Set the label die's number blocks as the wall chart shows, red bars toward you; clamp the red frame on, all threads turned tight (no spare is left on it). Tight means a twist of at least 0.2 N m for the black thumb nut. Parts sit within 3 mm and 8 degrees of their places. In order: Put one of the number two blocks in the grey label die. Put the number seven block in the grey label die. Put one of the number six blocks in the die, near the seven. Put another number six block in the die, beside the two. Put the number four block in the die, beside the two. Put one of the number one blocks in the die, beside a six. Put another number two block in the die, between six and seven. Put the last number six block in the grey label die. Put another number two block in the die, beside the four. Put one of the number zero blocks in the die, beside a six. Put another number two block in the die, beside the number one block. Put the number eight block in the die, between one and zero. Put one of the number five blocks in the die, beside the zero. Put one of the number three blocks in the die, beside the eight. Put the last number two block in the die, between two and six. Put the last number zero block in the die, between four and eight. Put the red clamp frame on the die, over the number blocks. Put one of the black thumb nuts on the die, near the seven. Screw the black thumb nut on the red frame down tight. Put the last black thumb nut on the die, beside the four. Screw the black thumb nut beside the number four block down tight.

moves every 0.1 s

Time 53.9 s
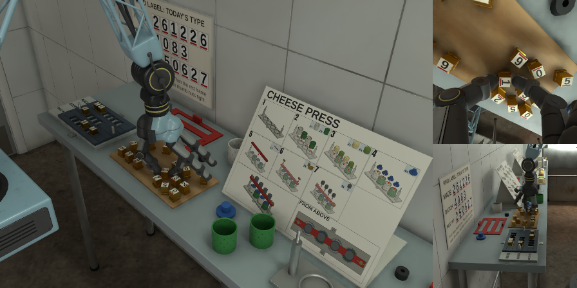C534 R468675480505600499598495479022t500476675i530625656m500522678r470624657e426499457

hold
Rm500496500
Rt500499500m500501500
Rt500509497i500496503m500486495r500497503
Rt500518492i500493506m500471486r500493506
Rt500526488i500493506m500462479
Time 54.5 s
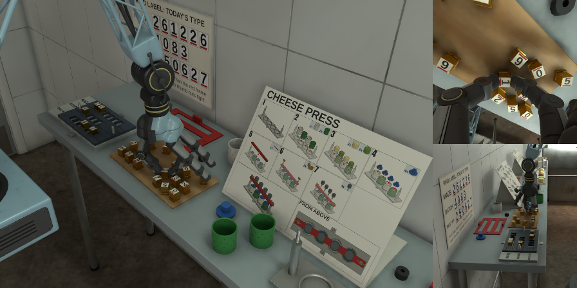C534 R468675480505600499598495479013t500480675i530622659m500517677r470622659e426499457

R500498500i500492506r500492506
R499488501t500525488i500492506m500463479r500492506
R497476504500499500500i500492506r500492506
R490470513500496499500i500492505r500492505
R483471523500494500500i500492505r500492505
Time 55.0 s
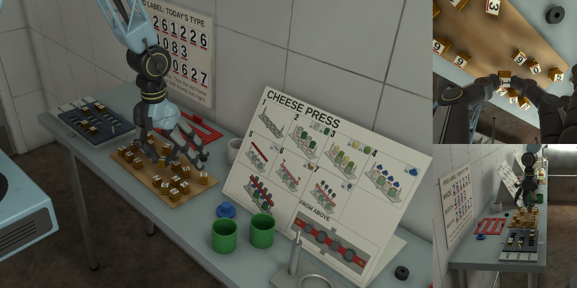C534 R465665483506600499598494483012t500481675i530609669m500516677r470609669e419494453

R474474536500491500500i500492505r500492505
R468475546500488500500i500492505r500492505
R463479552499485500500i500492505r500493504
R463482553499484500500
R463486553500483500500
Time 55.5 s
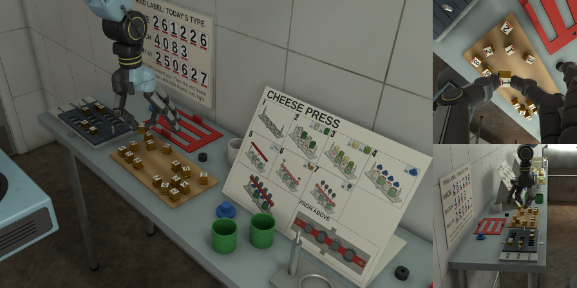C534 R448654508506600500600494507012t500481675i530599675m500516677r470599675e404491453

R463489554501482501500
R462494554500479501500
R461497554500476500500
R460502553501474500500
R460506552501475501500
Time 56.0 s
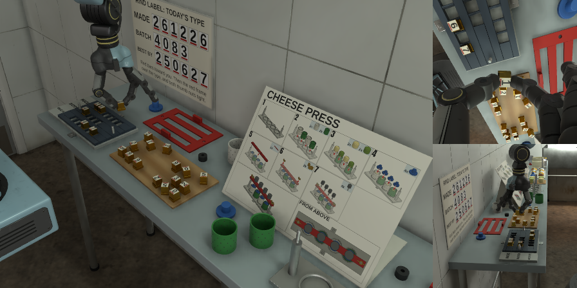C534 R428652536505600502588494547012t500481675i530598676m500516677r470599675e398495462

R461513551501477501500
R463519550501480500500
R468524544501486500500
R474525536501492501500
R484523523501496501500
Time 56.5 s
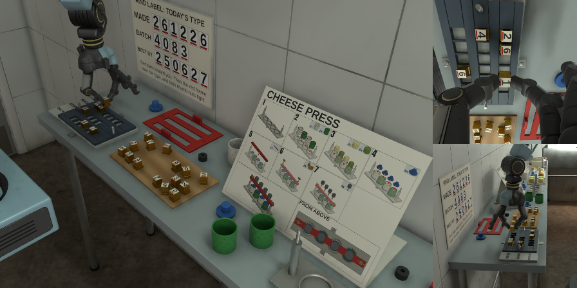C534 R411663559504600503573495569012t500481675i530598676m500516677r470599675e394507478

R492519512
R498511504
R500504501501500500500
hold
hold
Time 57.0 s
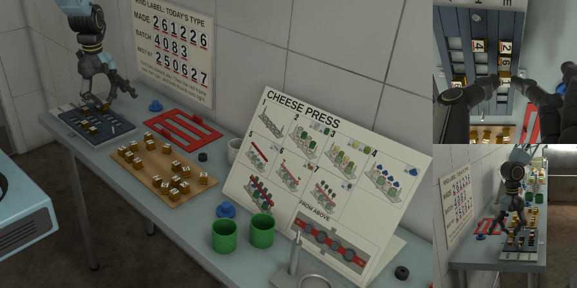C534 R409667561504600504572495569012t500481675i530598676m500516677r470599675e394511483

R500505500
R500509499
R500512499
R501511500
R501509500
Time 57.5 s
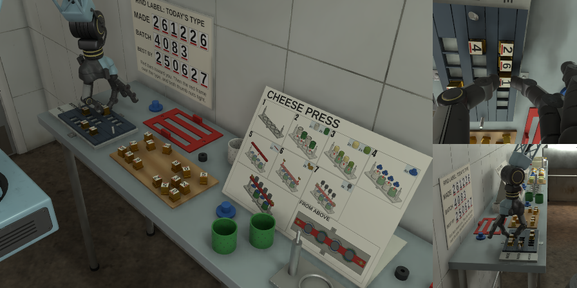C534 R409672561504600504572495569012t500481675i530598676m500516677r470599675e394514485

R500506500
hold
hold
hold
R500500500t500513495m500480492r500499500
Rt500501500m500499500r500499500
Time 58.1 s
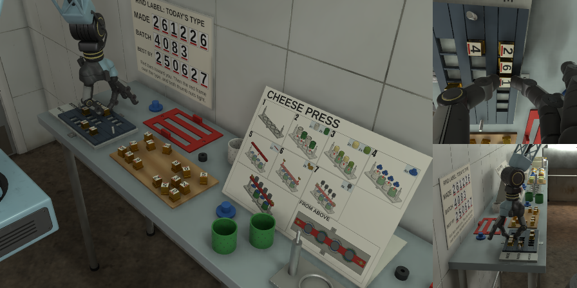C534 R409673561504600504572495569013t500481675i530598676m500517677r470598675e394515486

Rt500499500m500501500r500501500
Rr500501500
Rt500499499m500499499
Rm500500499
R501494499t500499499
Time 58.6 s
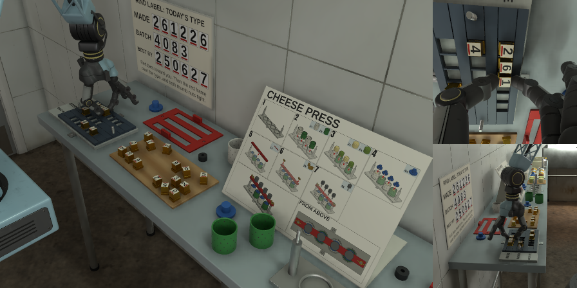C534 R409673561504600504572495569018t500479675i530598676m500519677r470599675e394515486

R502484498
R507476493
R516475486500499500500t500499501i500510494m500501501r500509494
R527477477500498500500i500515491m500502501r500514491
R537479470500497500500t500498501i500516490m500502501r500516490
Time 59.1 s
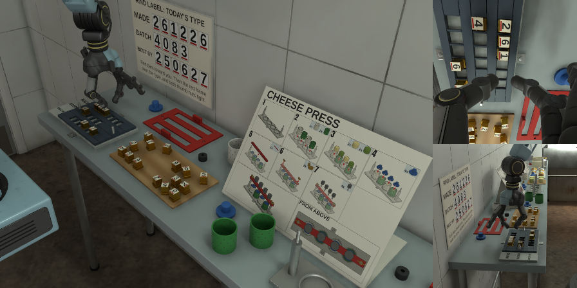C534 R417662554504600504571494571020t500477675i530608670m500520678r470608669e397507477

R543483463500495500500i500515489m500502500r500516489
R546489460499494500500t500499501i500513490r500512490
R546495460499493500500i500510492m500501500r500508493
R546501460499492500500r500505496
R542508463499493500500i500502498
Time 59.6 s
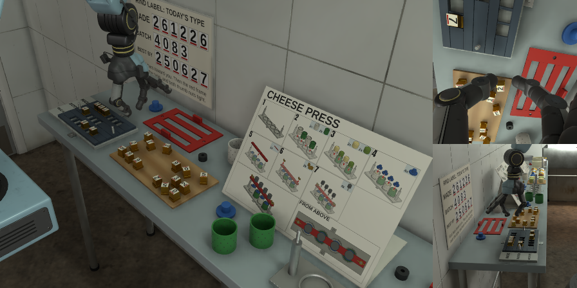C534 R441658533504600505561494579022t500476676i530624657m500522678r470624657e411499464

R536515468499496501500r500501499
R525518478500498500500
R515519487500499500500i500503498
R506514495
R501508499i500502498
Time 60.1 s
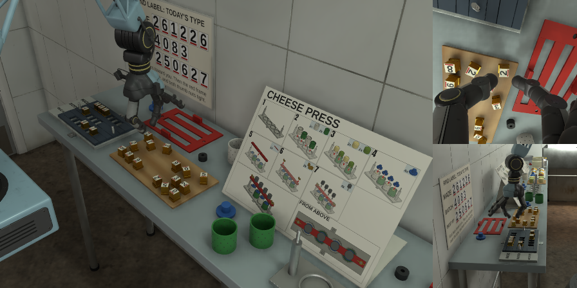C534 R450667525503600504559495581022t500476676i530624657m500522678r470624657e421501463

hold
hold
hold
R500504500
R499509500
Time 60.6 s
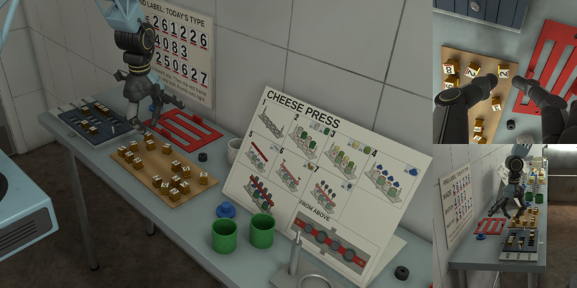C534 R450668525503600504559495581022t500476676i530625657m500522678r470624657e421502464

R499514500
R499516500
R500514500
R500510500
R500505500
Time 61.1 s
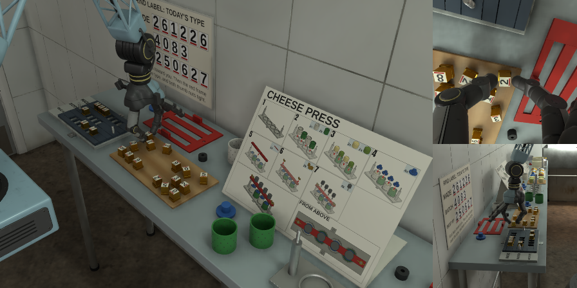C534 R450675525503600504559495581022t500476676i530625657m500522678r470624657e422506469

hold
R500500500
hold
Rt500502500m500499500
Rt500505500m500496500
Rt500505500
Rt500505500m500496500
Rt500501500m500499500
Rt500510496i500497503m500485494r500497503
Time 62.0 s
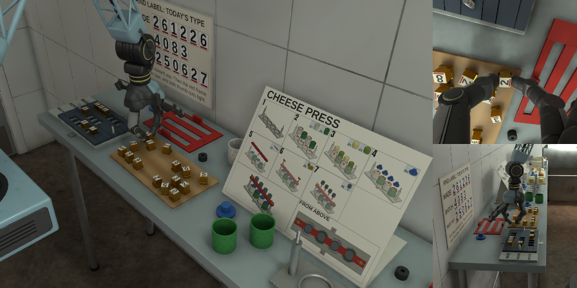C534 R450675525503600504559495581016t500480676i530625657m500519678r470624657e423506469

Rt500519491i500493506m500471486r500493506
Rt500524488i500493506m500464481r500493506
R500498500t500523489i500492506m500466482r500492506
R499487500500498500500t500523489i500492506m500465481r500492506
R498476500500493500500t500524489i500492506m500464481r500492506
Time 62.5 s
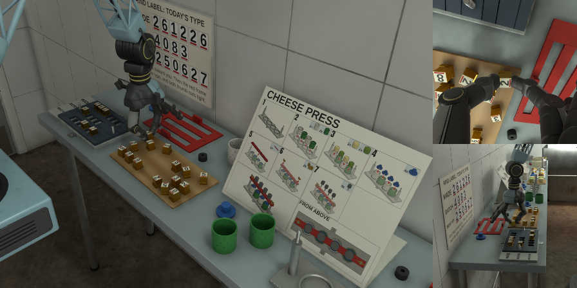C534 R450673525503600504558495581012t500482675i530615665m500517677r470615665e422505468

R495475500500482500500i500492505r500492505
R491482500500471500500i500492505r500492505
R489490501500463500500i500492505r500492505
R488493502500460500500i500492505r500492505
R487494502500460500500t500523489i500493504r500492504
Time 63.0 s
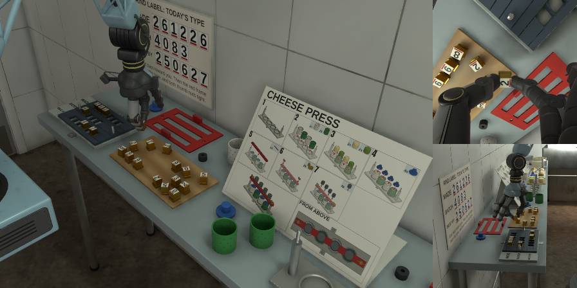C534 R445664526501600506509494599012t500482675i530603673m500517677r470603673e425500459

R485495503500460501500
R483495503500460501500
R481495504500460501500r500496501
R475493505500460500500
R468492507500460500500
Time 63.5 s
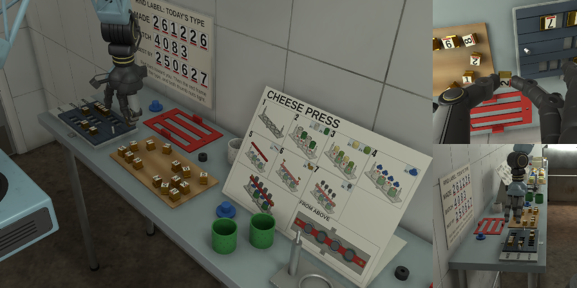C534 R435662528497600505440495580012t500482675i530599675m500517677r470595676e432500455

R458490510500460500500
R452491512499461500500
R456495511500461500500
R465500509500460501500
R474504506500460501500
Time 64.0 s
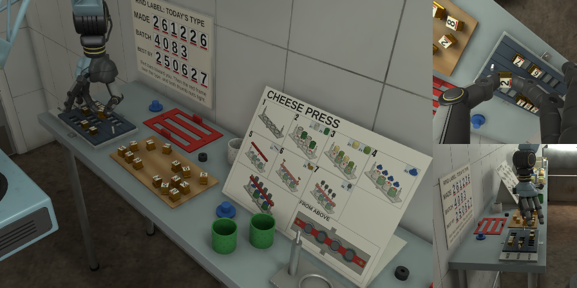C534 R414658533496600501402496520012t500482675i530599675m500517677r470594676e432502458

R479506505500460501500
R482508504500460501500
R485508504500461501500
R486509504500464500500
R487510503500468500500
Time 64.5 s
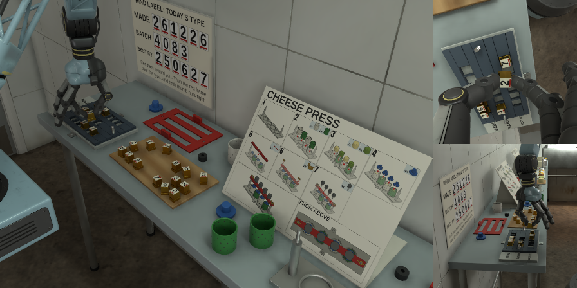C534 R405662535496600497413495451012t500482675i530599675m500517677r470594676e440510463

R491512502500477500500
R495512501500486500500
R498508500500494500500
hold
hold
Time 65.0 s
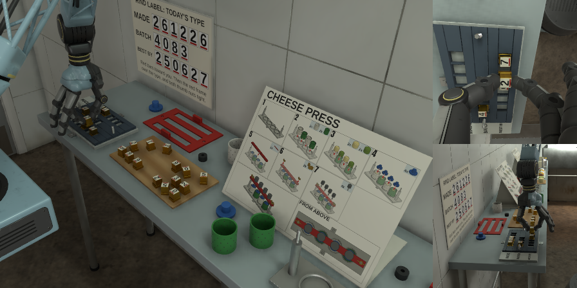C534 R402667536497600496428495431012t500482675i530599675m500517677r470594676e442514468

hold
R500504500
R500509500
R500511500500501500500
R500511500
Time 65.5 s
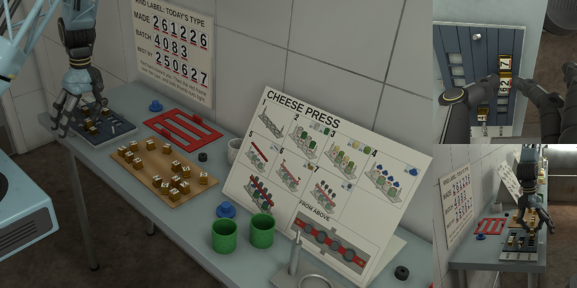C534 R402670536496600496428495431012t500482675i530599675m500517677r470594676e442516469

R500509500
R500507500
hold
R500500499
hold
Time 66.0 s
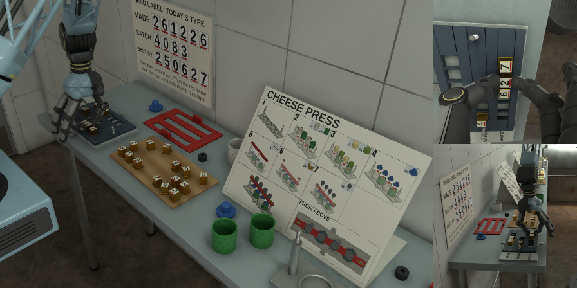C534 R402673536497600496427495432012t500482675i530599675m500517677r470594676e442517471

hold
Rt500518493i500499500m500472487
R500500500t500506498m500490497
Rt500499500i500501500m500500501
Ri500501500m500501500
Rt500499499
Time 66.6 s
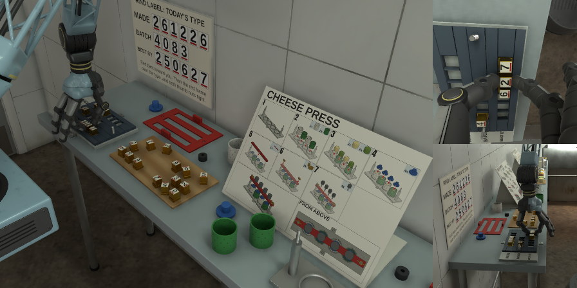C534 R402673536497600496427495432017t500480676i530599675m500520678r470594676e442517471

Rm500500499
Rt500498499i500503498m500501499r500504498
Rt500498500
R500498500t500498500
R501488499
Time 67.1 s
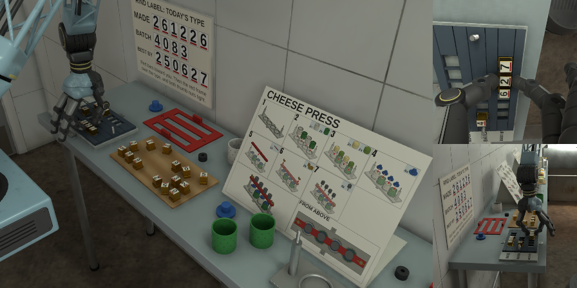C534 R402673536496600496427495432020t500478675i530602673m500521677r470597674e442517471

R505477497i500509495r500510495
R516470491t500499501i500515490m500501501r500514492
R528471485t500499501i500515490r500520488
R541473478t500499501i500512491r500514491
R549476472i500509492r500510493
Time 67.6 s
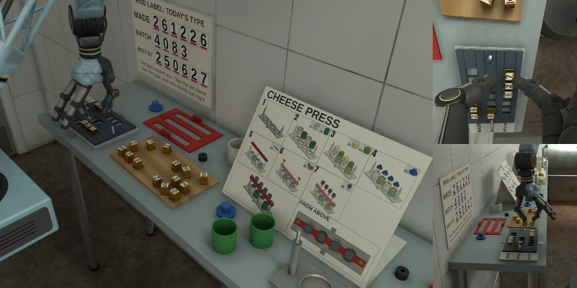C534 R412659530497600497427495432022t500477676i530618663m500522678r470616664e445508456

R553483466t500499500i500506494r500508494
R554490464500501500500i500504496
R554496463i500503498
R554499463499501500500r500501499
R554502463
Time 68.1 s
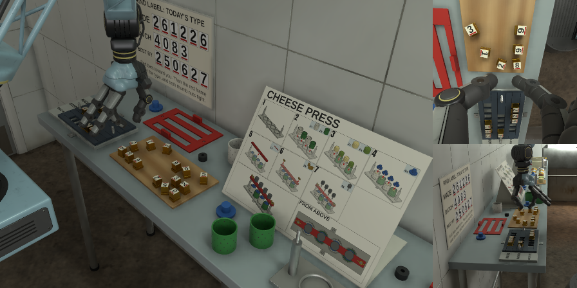C534 R443654510496600497426495433023t500476676i530625657m500522678r470624658e454502434

R555505463
R554509463500500500500r500502498
R552513464
R546517469
R538520475
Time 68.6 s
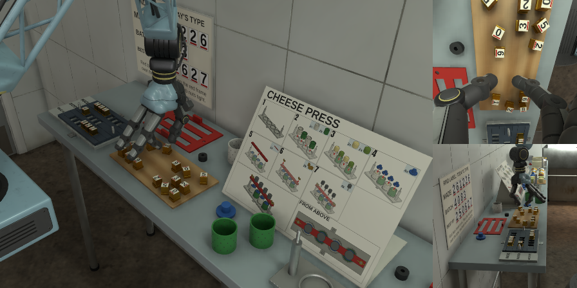C534 R468660493496600497426495433023t500476676i530625657m500522678r470623659e464504418

R524520484
R512518491
R504511497
hold
hold
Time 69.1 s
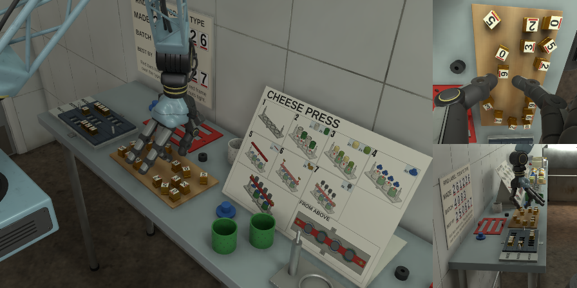C534 R475667488496600497426495433023t500476676i530625657m500522678r470623659e469508417

hold
hold
R501504501500501500500
R501509501
R501514501
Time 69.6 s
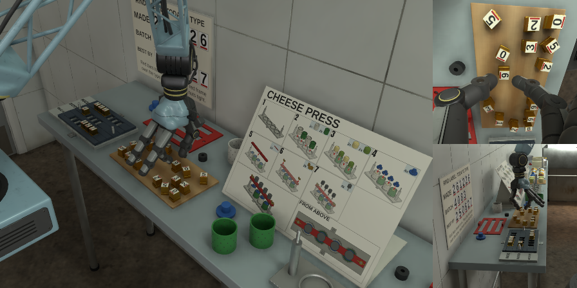C534 R475669488496600497426495433023t500476676i530625657m500522678r470623659e469509419

R500516501
R500514500
R500510500
R500505500
hold
